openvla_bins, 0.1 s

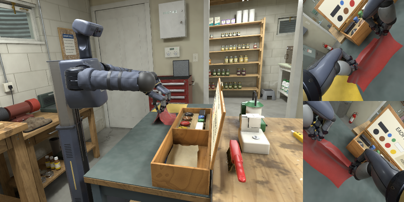R 56 61 1212, 9 97 24, 99 -6 -13, 0, tips 15 34 124, 21 47 124, 5 49 125, -13 47 122, -27 49 109. L 96 21 1360, 9 97 23, -79 -7 60, 0, tips 16 -43 124, 22 -53 127, 3 -48 126, -12 -47 122, -28 -49 110. Base. Camera 432, -7 -97 -25

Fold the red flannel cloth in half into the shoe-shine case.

127 119 126 128 128 128 0 128 128 128 128 128 128 128 128 128 128 128 128 128 128 128 127 120 126 128 128 128 0 128 128 128 128 128 128 128 128 128 128 128 128 128 128 128 128 128 128
